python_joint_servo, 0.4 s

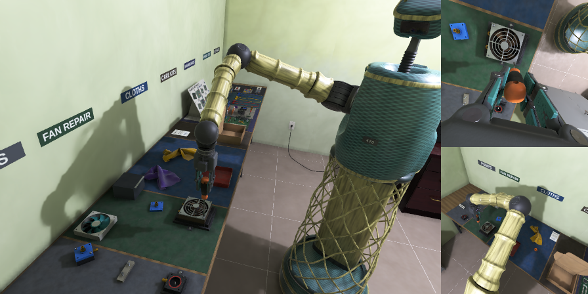R joints 120 50 40 94 -71 -64 3, 778 -411 238, 0 0 -100, -48 88 0, 31. Torso joints 819. Base. Camera 1353 160 858, -66 -58 -48, -68 73 6
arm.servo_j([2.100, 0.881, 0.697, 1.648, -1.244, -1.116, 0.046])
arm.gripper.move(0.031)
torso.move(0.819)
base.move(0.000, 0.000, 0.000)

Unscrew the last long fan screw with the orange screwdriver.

arm.servo_j([2.147, 0.840, 0.608, 1.644, -1.188, -1.064, 0.870])
arm.gripper.move(0.000)
